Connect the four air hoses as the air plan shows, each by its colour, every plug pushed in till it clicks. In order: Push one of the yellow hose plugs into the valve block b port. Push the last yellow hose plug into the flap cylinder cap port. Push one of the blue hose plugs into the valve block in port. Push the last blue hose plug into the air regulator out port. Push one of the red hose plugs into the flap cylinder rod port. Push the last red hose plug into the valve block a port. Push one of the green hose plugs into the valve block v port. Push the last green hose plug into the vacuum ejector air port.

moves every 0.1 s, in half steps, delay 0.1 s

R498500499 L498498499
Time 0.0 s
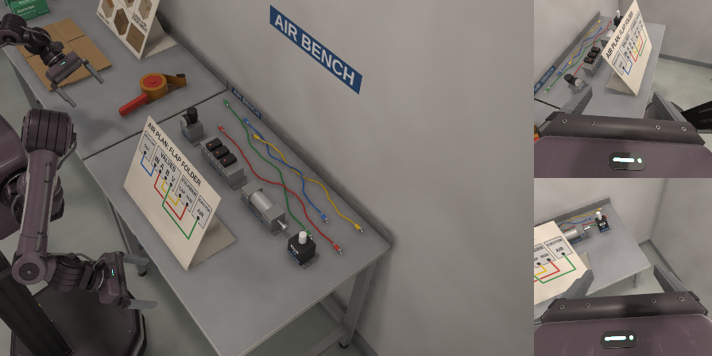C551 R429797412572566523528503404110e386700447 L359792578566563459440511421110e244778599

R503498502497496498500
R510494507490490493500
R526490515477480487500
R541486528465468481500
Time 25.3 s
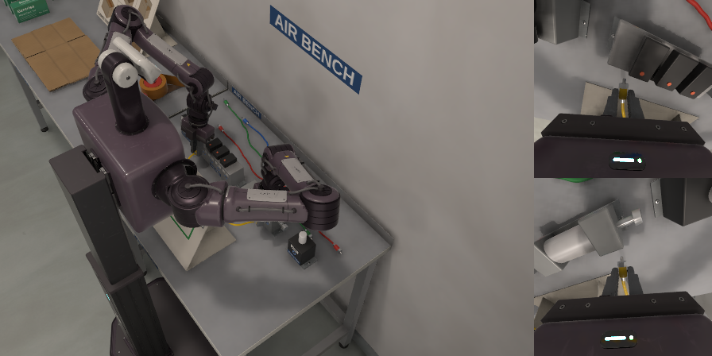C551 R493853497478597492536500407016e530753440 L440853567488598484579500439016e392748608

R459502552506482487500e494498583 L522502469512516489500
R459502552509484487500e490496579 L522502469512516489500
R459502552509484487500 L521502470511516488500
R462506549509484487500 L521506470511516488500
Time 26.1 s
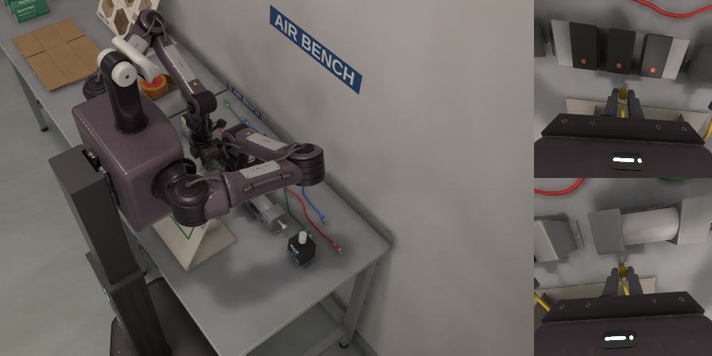C551 R477857519502600501557500418016e524756473 L450857555504600503562500421016e411750604

R493530508512498486500 L502528494512502484500
R497522500509498489500 L501522496508502488500e500528500
R500514497507500492500 L500512497507502492500e493528505
L498504499
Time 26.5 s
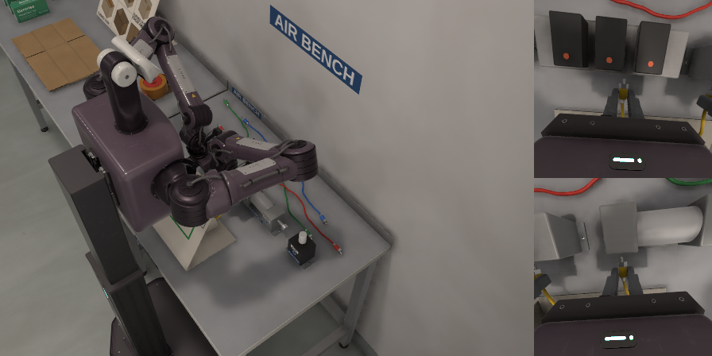C551 R475863522512599509560500420016e520760479 L451864553516598511560499420016e414756603

L500500497
hold
hold
hold
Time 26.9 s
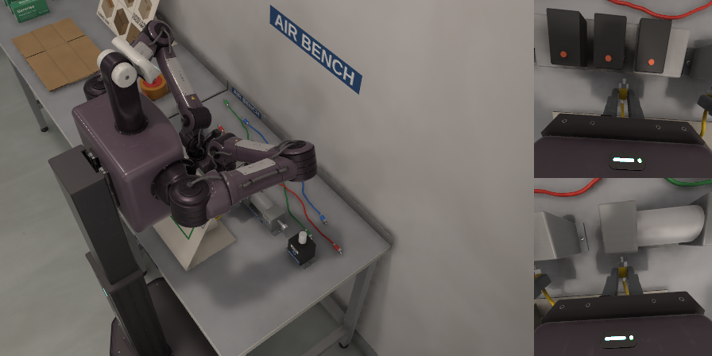C551 R475864522514598511559500420016e520761480 L451864553518598513559500420016e413758603

hold
R500500497 L500500497
hold
hold
L500498497
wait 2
R504498498 L503498500
R507498498 L507496501
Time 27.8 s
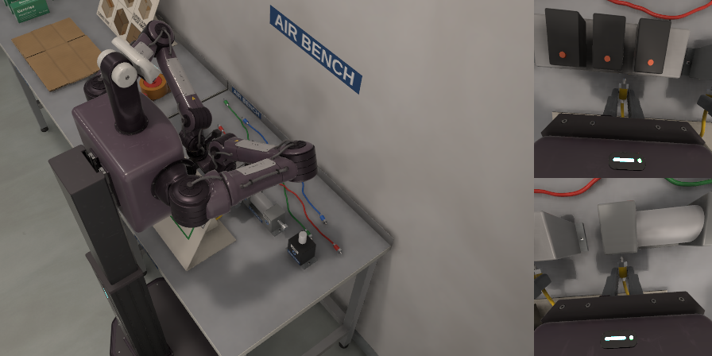C551 R475864522514598511559500420016e520761479 L451864553518598513559500420016e414758603

R507498501 L509496502
R509500502 L507498504
R509500505 L506498505
R510498506 L509498505
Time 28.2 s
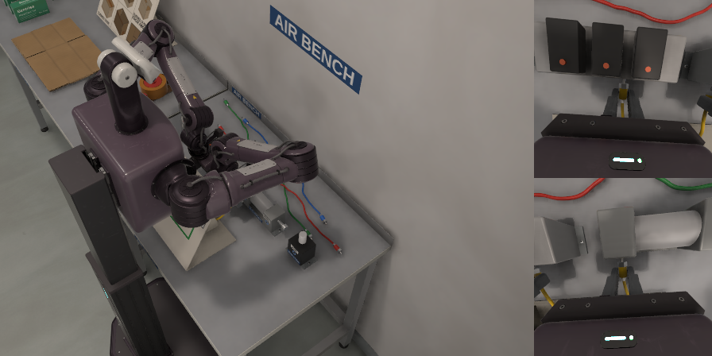C551 R477864522514599511559500420016e521760478 L453864554518598513559500420016e414757603

R513498506 L512500508
R518498510 L516500512
R522498514500500497500e499488504 L519500514
R525498517 L522500517501498498500
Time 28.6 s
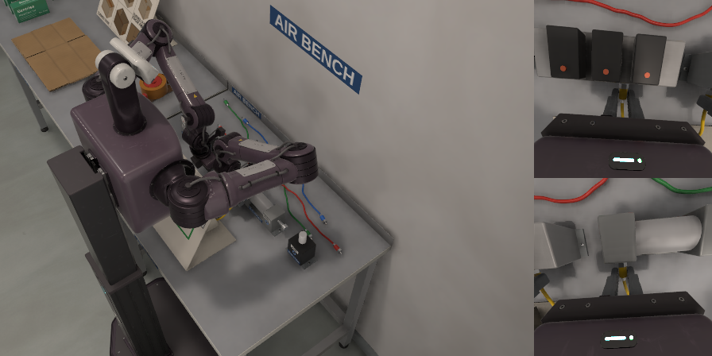C551 R478864523513599510560500420016e521760478 L454864555517598512559500419016e413757604

R527500518 L525500520
R524500515 L522500517
hold
R522500514 L519500514
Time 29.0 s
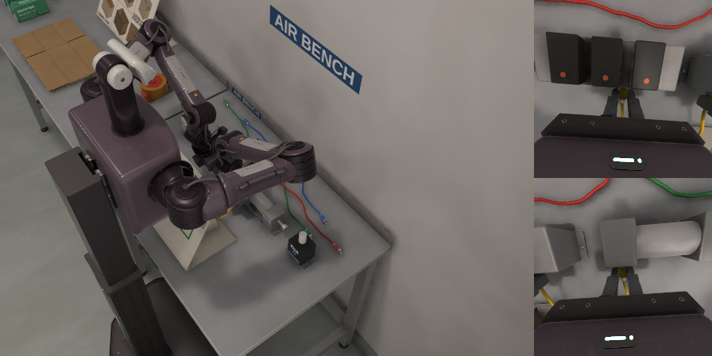C551 R479864524512599509560500420016e521759478 L455864556516598511559500419016e413757604

R513500506 L511500509
R503500500 L502500501
R498500496 L495500496
R494500492 L491500495
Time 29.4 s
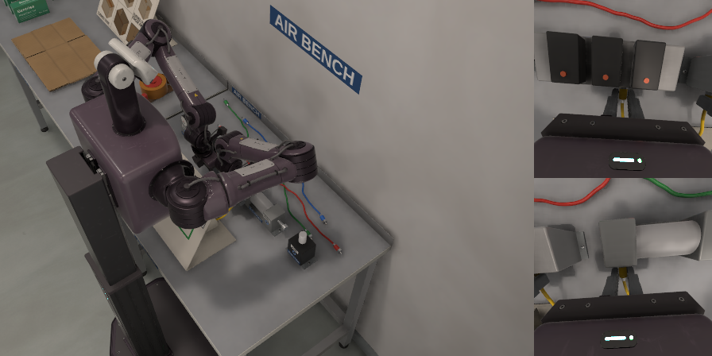C551 R479864524513599509560500420016e521759478 L455864556517598512559500420016e413757604

R494498492 L491500495
hold
R494498492
hold
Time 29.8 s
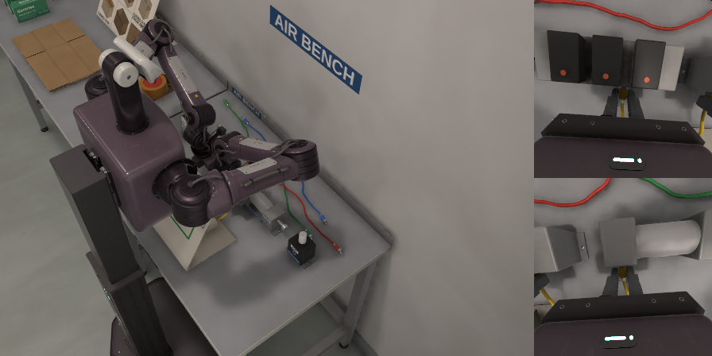C551 R479864524514598510560500420016e521759479 L455864556518598513560499420016e413757604

R494498492500500500514 L492500493500500500515
R495498493500500500511 L494500495500500500511
R497498495 L495500496500500503500
R497498495499500502500
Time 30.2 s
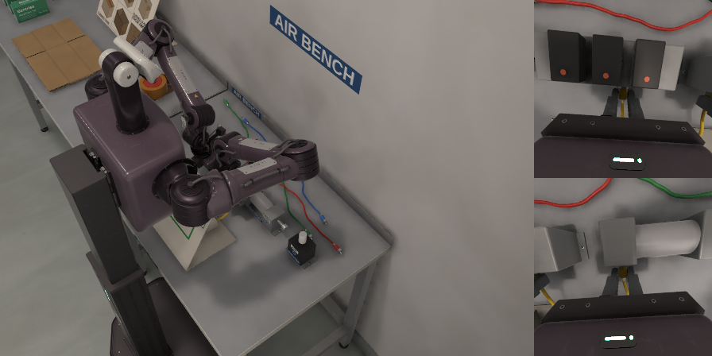C551 R479864524514598511560500420016e521759479 L455864556519597513560499420016e413758604

R498498496 L497500497
L500498500
L502496501
R501492496500504500500 L500490500500496500500
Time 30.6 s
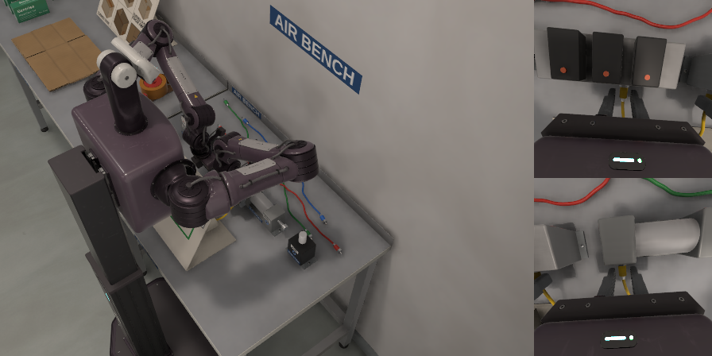C551 R478864523514598510560500420027e521759478 L454864555517598513560500420027e413757604

R499480489501510498500 L496478499500492497500
R499464480501520496500 L491458498501486496500
R500448476501530496500e499462504 L487438499502478494500
R512440474501540496500e495432506 L488426508505470494500
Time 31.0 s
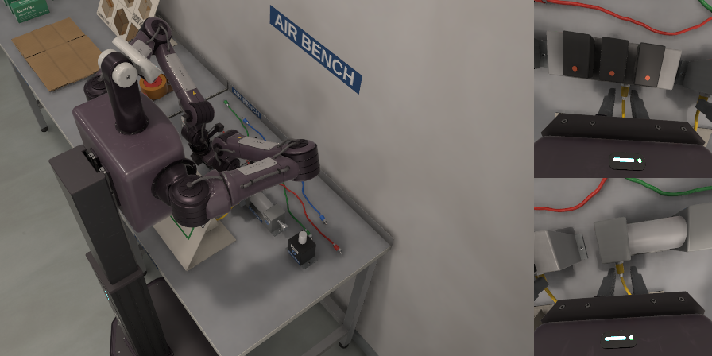C551 R479860522516598509553500415027e521757478 L454859556518597514565499424027e412755604

R528442474501548496500e497424497 L494424519505464494500e501450496
R548454481500552497500e500432484 L510434538507458492500e506436490
R569468491501554498500e505446473 L525450556509454492500e510440485
R588482500501556498500e513472461 L539474574512452492500e517450483
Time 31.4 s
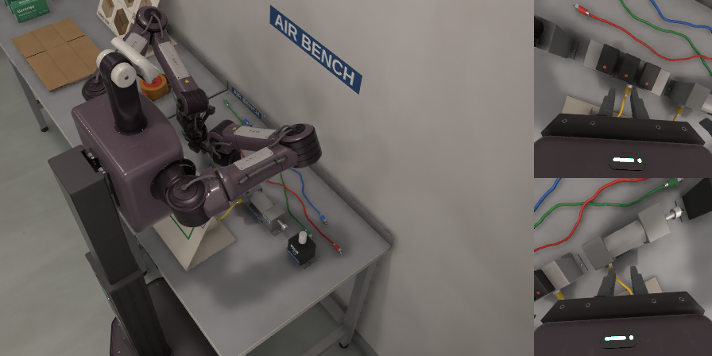C551 R485848517521598504520499402027e521742477 L453843561519596523583497444027e411744604

R600492505501556498500e519494458 L550492589514450493497e520472486
R603496507503554500500e516504464 L559502597515450495500e529496488
R601496509503554500500 L559506600515450495500e540510485
R600500505501554498500 L556510597517450496500e548516481
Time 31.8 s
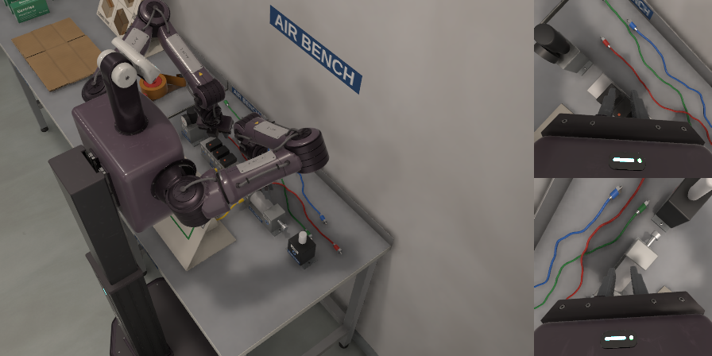C551 R506845518522598496477501403027e524739468 L464840580512592538598497479027e416737601

R597506502500554497500 L554518593517452499500e559528475
R592518498500554497500 L552532586517452499500e569540467
R584532492498552499500 L547544576517452499500
R571546485497548497500 L541554563516456500500e577560448
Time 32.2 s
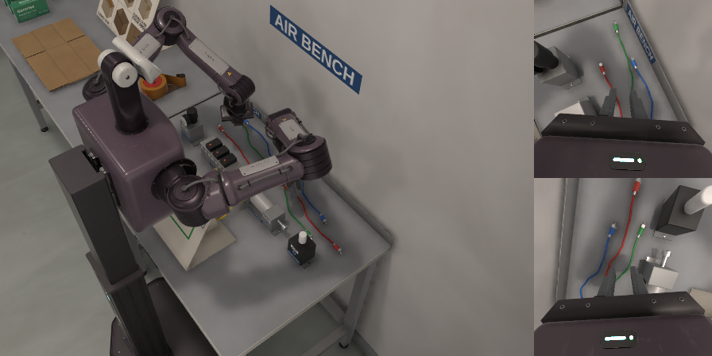C551 R528847519519597487439502421027e525742466 L477845602495586550598496517024e428743595

R558554482497544497500 L536560550514460502500e580568437
R546552481497538497500 L529556539513466503500
R537546482497532497500 L525548530511472502500
R529536485497526497500 L518540521507478501500
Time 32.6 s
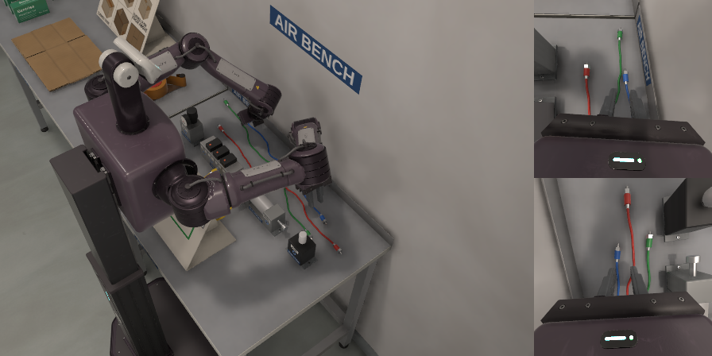C551 R543859516514597478415500447027e525751469 L486858614476580555588494547024e444757583

R519524490498518499500 L509528514504486501500
R508514494500510500500 L502514507503494500500
R501504496500504500500 L499504502
L496500499
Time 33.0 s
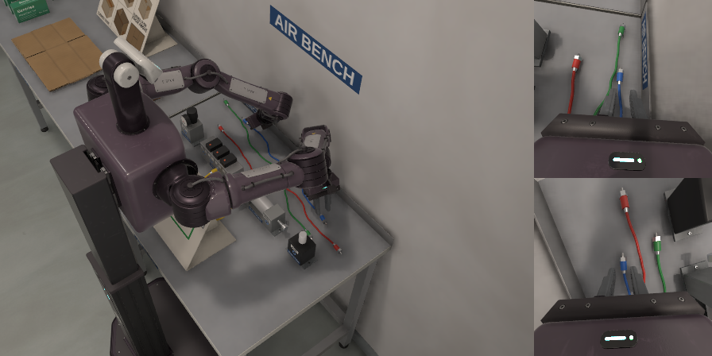C551 R548865514511596475408500460027e524757471 L489865618468578554582493557024e450769572

hold
hold
hold
hold
R497498500 L491498498
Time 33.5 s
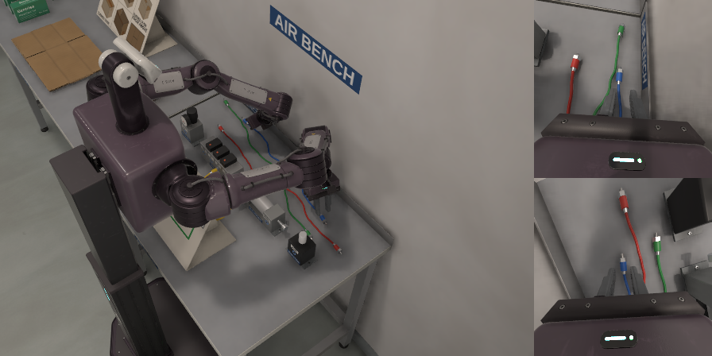C551 R548865514511596475408500460027e524757471 L489865618469578555582493557024e450770571

L490498499
hold
hold
hold
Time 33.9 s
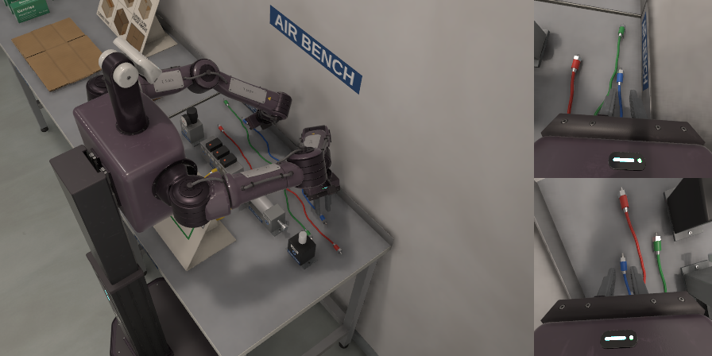C551 R548865514511596475408500460027e524757471 L488865618469578555582493557024e450769572

R497502497 L495500496
R497506497 L494506498
R497514497 L494514500
R498522496 L493518502
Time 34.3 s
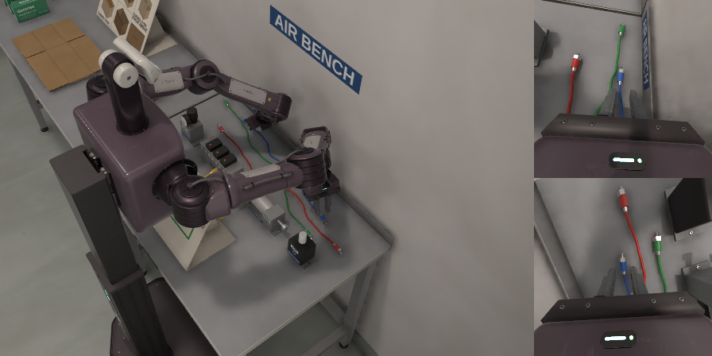C551 R548867514511596475408500460027e524758471 L488867618469578555582493557024e450770572

R497524495 L492520506
R497522495 L491520508
R498516496 L490514505e498532485
R498510496 L490506502e497526492
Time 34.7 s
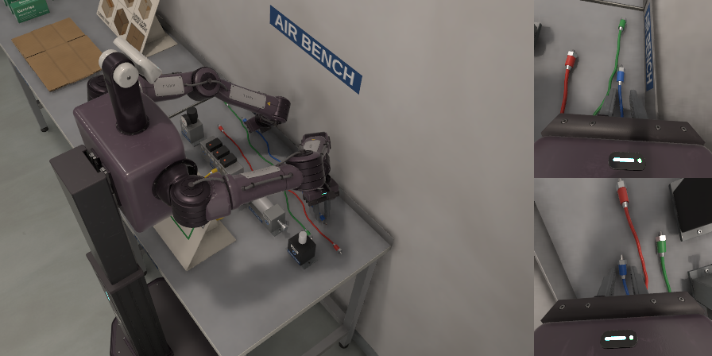C551 R548872513511596475408500460027e524761472 L488872620469578555582493557024e450775570

L486502498e497514500
L484498494
L481496497
L480496504
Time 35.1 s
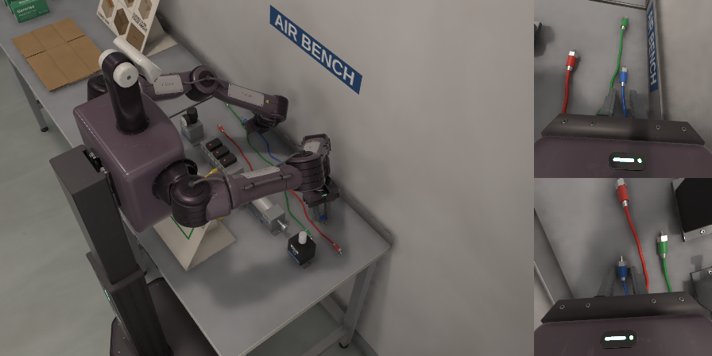C551 R548873513511596475408500460027e523762472 L486872620469578555582493557024e448776572

L481498513
L483498520
L483498522
L483498522
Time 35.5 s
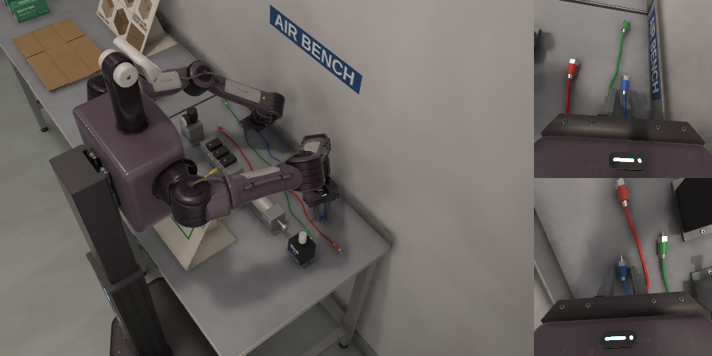C551 R548873513511596475408500460027e523762472 L483872623469578555582493557024e446774576

L485496517
L489496509
L493498505
L494498500
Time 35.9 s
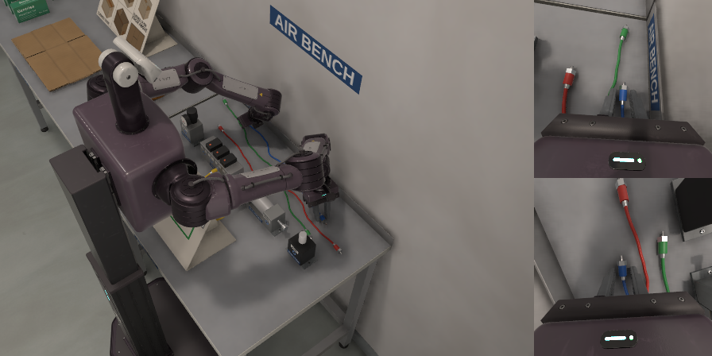C551 R548873513511596475408500460027e523762472 L481872627469578555582493557024e444774578

hold
hold
R498498499 L496496499
R500498497498500499473 L497496500500500500476
hold
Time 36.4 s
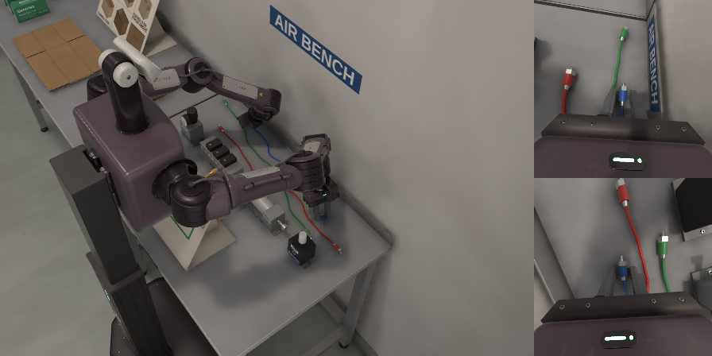C551 R548873513511596475408500460027e523762472 L481872627469578555582493557024e444774579

hold
hold
hold
hold
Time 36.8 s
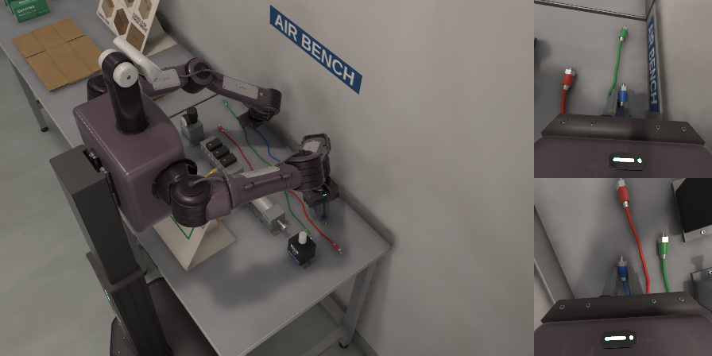C551 R548873513511596474408500460016e523762473 L481872627469578555582493557016e444774578

hold
hold
R496488499502498501500 L493488496
R494476498502496501500 L487476494500502500500
R488456495502494501500 L480456490498508499500
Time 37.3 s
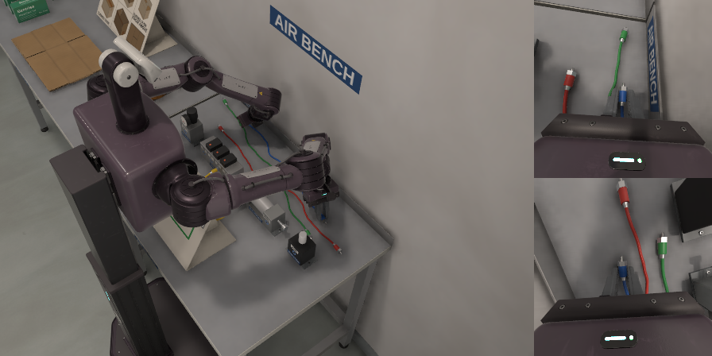C551 R548872513511596475409500459016e524762472 L480871627469578555582493557016e444773579

R483438493502492501500e510456482 L471438488496512499500
R477416493503488500500 L464416484493514499500
R473400492504486501500 L458402481493516499500
R473392492503484503500e505430464 L455394479494518498500e448388532
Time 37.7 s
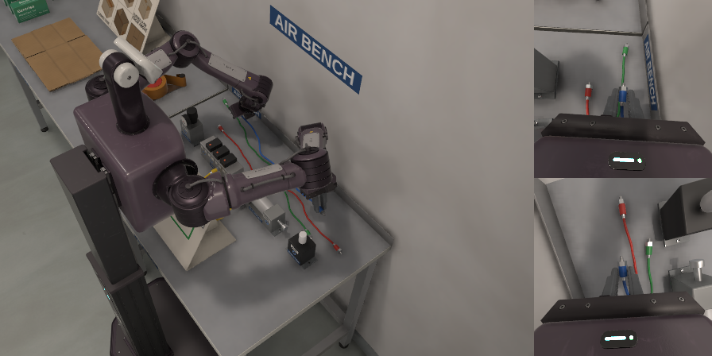C551 R544856512513597478412501452016e526752466 L475855624476580555587493548016e434759592

R471394491502482504500e495422472 L452396476493518499500e447388520
R464410487503478505500e493436465 L446410474492520501500e424430529
R454428486506472505500e498460453 L442430473490524502500
R444450485508464507500e501480450 L434452472489528501500
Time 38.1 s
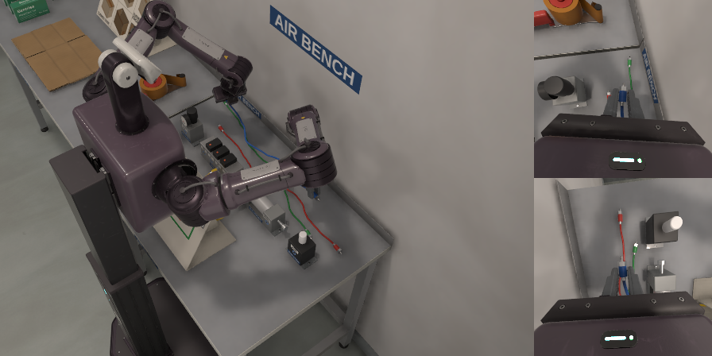C551 R537835509513598484421500439016e526736456 L464834619486583554594494534016e418738600

R435470480508460509500e501486450 L427472468489532501500
R426488478508454512500 L421490463487536502500
R419500477508448512500 L418502460486536501500
R416508477507448514500 L417508461486536504500
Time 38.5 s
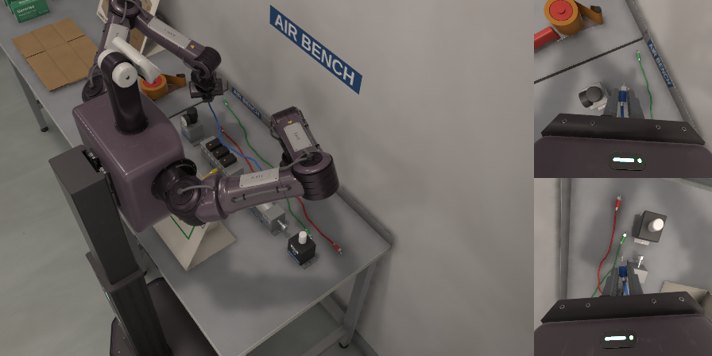C551 R522829505510599494446500416016e526732444 L447829611499588548600497509016e393734605

R418508478507448514500 L418508460486538504500
R418508478505448515500 L418508460486536504500
R416508480502450515500 L421510460488536505500
R424514489504456514500e502504507 L434516463488534505500
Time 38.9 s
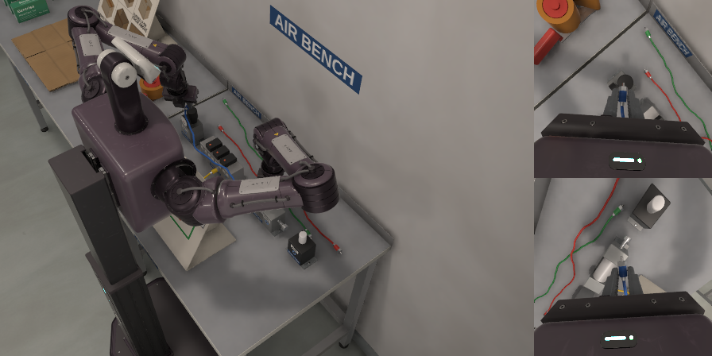C551 R503831501500600500484500401016e527734437 L429831603509592537598499480016e361745603

R434522503504460514500 L447522472489530504500
R442530518505466512500 L465530482489526504500e436550449
R448538532508474512500 L480536490490522502500e461518463
R455544543509480511500 L490542496490520502500e477498480
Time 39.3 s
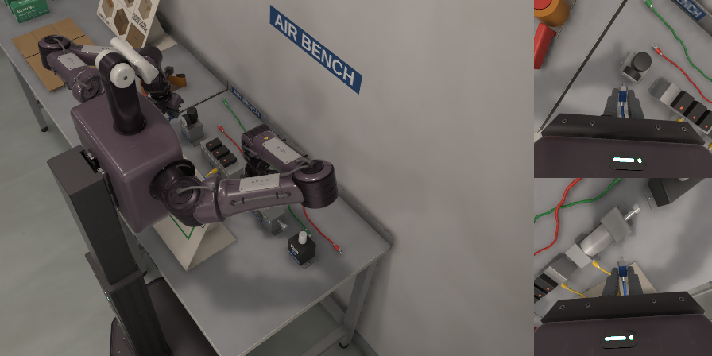C551 R489837503490600502513503401016e528736442 L419837598513595527591498460016e339761590

R458548548509482511500 L498546499492516501500e494490495
R458546551511484509500 L501544498492516501500e503492503
R458542554512486508500 L501540498493516499500e505490504
R458534554512486508500 L500532497496514499500
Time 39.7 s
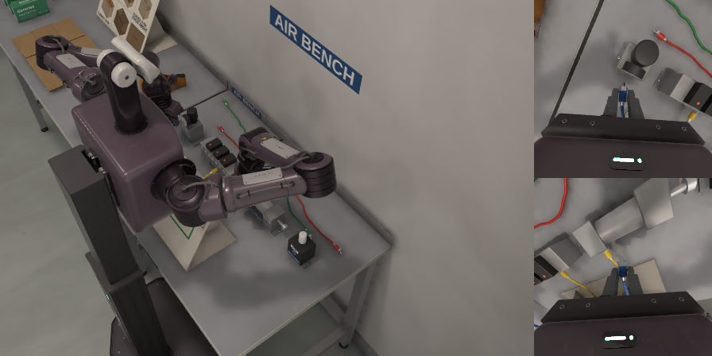C551 R479848515482598507526511404016e528743454 L419847598515597518585496448016e336760588

R458524554513488503500 L500524494497514497500
R458514554514490499500 L501514496500512494500
R455508554515490498500 L498506499501510493500e486494488
R455502554514492496500 L498502499504510493500
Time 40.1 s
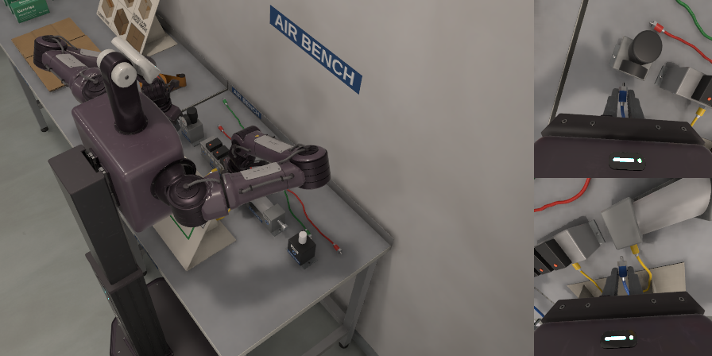C551 R470853528479597514534521408016e526750465 L419852598520597515580493440016e335759587

R457500555514492496500e481510549 L500500497504510493500
R458500557515492498500e478508550 L501500496502510491500
R458500557517492496500 L500500497502510491500
R457500555517492496500 L500500497502510491500
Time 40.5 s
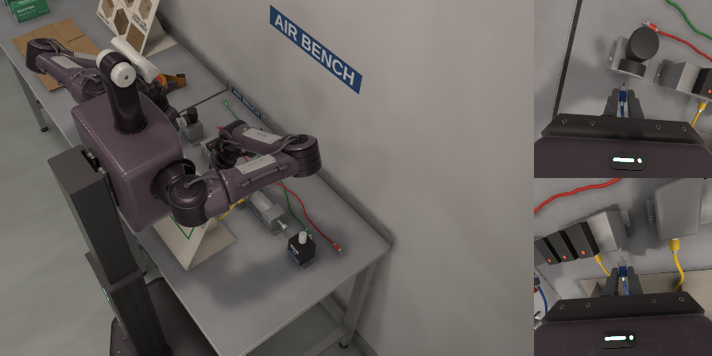C551 R460853541481595523541529414016e522752477 L419853598527595515574490434016e331759582

R457500555515494498500 L500500497502510491500
R457500555515494498500 L500500497502510491500
R457500555515494498500 L500500497502510494500
R455500554514494499500e470510540 L500498497502510494500
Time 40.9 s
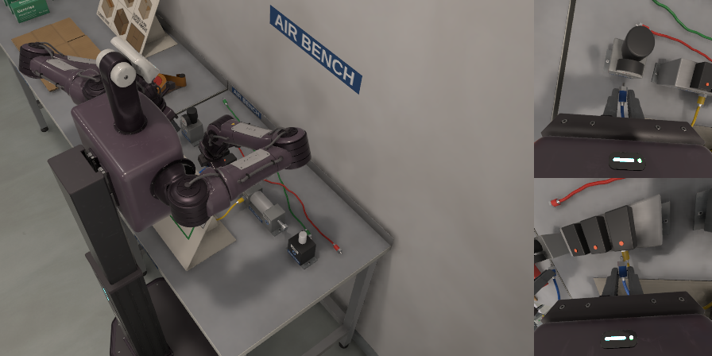C551 R450854554481592533546538420016e516756486 L419853599533593514568487428016e327759578

R458500554515494498500e466510539 L500500497502508491500
R461502551515494498500e468516533 L500504497502508489500
R462508546515496498500e467518532 L501508496506508487500
R470518537517500493500 L501518496510504482500e492488485
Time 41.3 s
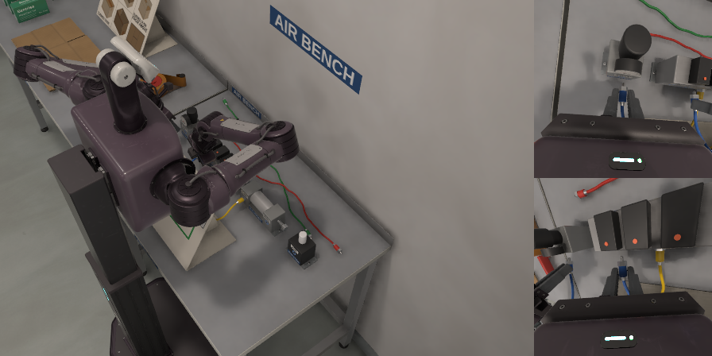C551 R441855566481589542550546427016e509759495 L419854599541590514562484423016e325759574

R479524527516504490500 L503524497513500479500e498476499
R488528514514506491500 L500528497516498479500e505480507
R496530505512508489500e482538508 L498528499516498479500e513488519
R499522502508506491500e489540501 L498522499512498484500e516494524
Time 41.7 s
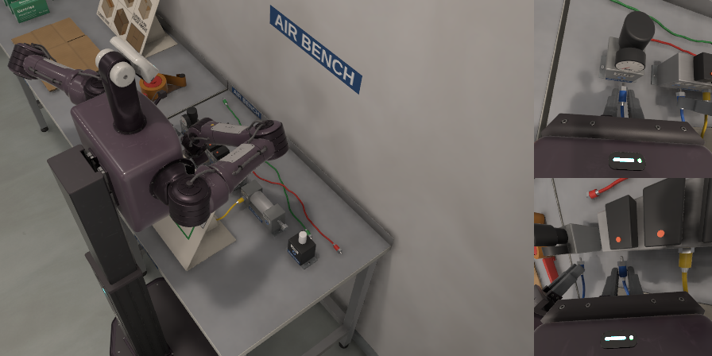C551 R437861572489584552552550431016e502764500 L419860599553582522559483421016e324755572

R500514497504504495500e494528498 L498514499509498489500e514498523
R501506496503502497500e496514499 Le511500515
hold
hold
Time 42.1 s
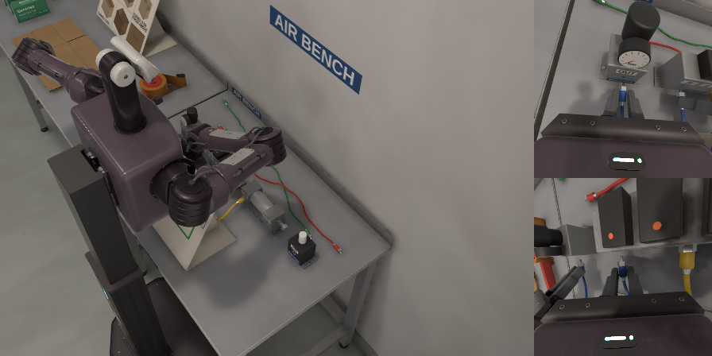C551 R437864573493583555552550431016e501770500 L419863599559576527559483421016e326754576

hold
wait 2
L503498497
L504498495
R501498496
